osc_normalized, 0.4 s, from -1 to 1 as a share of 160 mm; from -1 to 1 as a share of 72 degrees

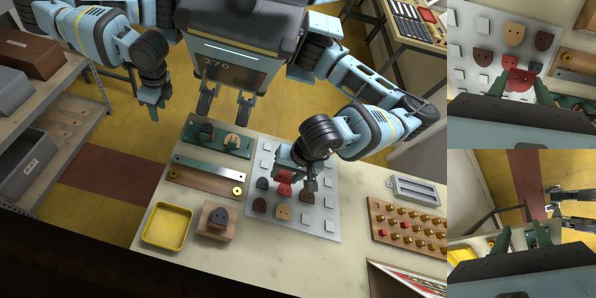R 374 -167 111, 0 0 -100, -100 0 0, 46. L 464 250 94, -1 1 -100, 0 -100 -1, 53. Base. Camera 794 61 650, -55 0 -84, -23 96 15

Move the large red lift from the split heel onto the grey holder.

[0.000, 0.000, 0.000, 0.000, 0.000, 0.000, 0.17, 0.323, 0.459, -0.183, 0.000, 0.000, 0.000, 0.18, 0.000, 0.000, 0.000]
